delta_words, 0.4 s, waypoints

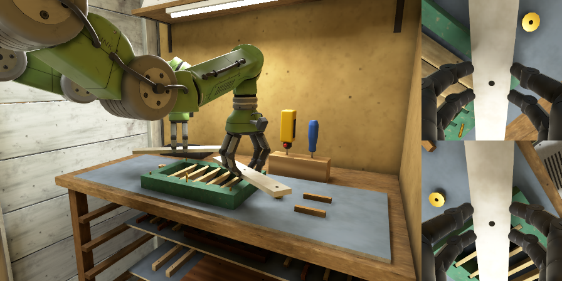R 84 206 670, 1 100 0, -92 1 -39, 38, tips 18 -27 146, 18 27 146, -18 27 146, -18 -27 146. L -109 208 927, -1 100 -1, -11 0 99, 38, tips 18 27 146, 18 -27 146, -18 -27 146, -18 27 146. Base. Camera 310, 0 20 98, 100 1 0

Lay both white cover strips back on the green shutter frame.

R left 119 down 2 away 30 ccw 26 close 15t500517494i500475491m500475491r500524491 L right 93 near 42 cw 28 tipright 1 close 15t500482494i500525491m500524491r500476492 B500500500
